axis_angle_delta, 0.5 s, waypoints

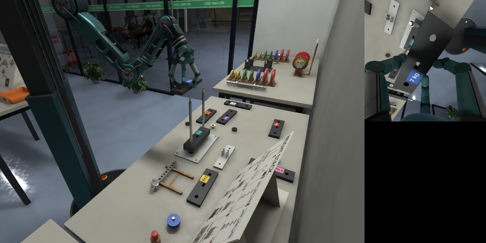R 499 -170 324, -3 1 -100, -73 68 3, 53, tips 0 -51 152, 23 13 149, -23 13 149. Base. Camera 346 -1011 636, 14 85 -51, 98 -19 -4

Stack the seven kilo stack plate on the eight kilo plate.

position: 3.4 -3.3 0.2; rotation: -0.63 -0.78 0.03 0.4; gripper: 3.8; thumb: 0.0 3.9 -1.2; index: -1.3 -1.7 -0.9; middle: 1.6 -2.0 -1.1
base: 0.0 0.0 0.0
